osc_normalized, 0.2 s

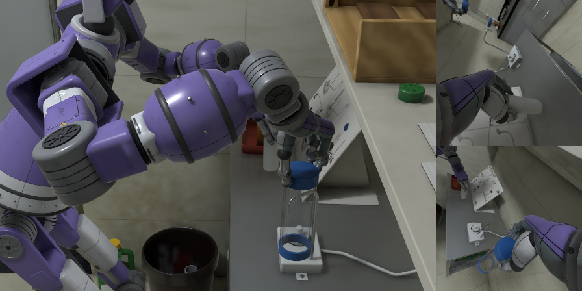R 460 -375 355, 1 -1 -100, 74 68 0, 51, tips 15 14 125, 24 80 126, 6 80 125, -11 43 56. L 465 158 137, 44 11 -89, -24 97 0, 33, tips 15 -23 124, 24 -71 125, 7 -71 125, -10 -42 56. Base. Camera 314 -1234 890, 1 87 -49, 100 -1 0

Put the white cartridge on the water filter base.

[0.000, 0.000, 0.000, 0.000, 0.000, 0.000, 0.24, 0.000, 0.000, 0.000, 0.000, 0.000, 0.000, 0.000, 0.000, 0.000, 0.000, 0.000, 0.000, 0.020, -0.245, 0.081, -0.013, -0.001, -0.028, 0.62, 0.000, 0.000, 0.000, 0.000, 0.000, 0.000, 0.000, 0.000, 0.000, 0.000, 0.000, 0.000, 0.000, 0.000, 0.000]
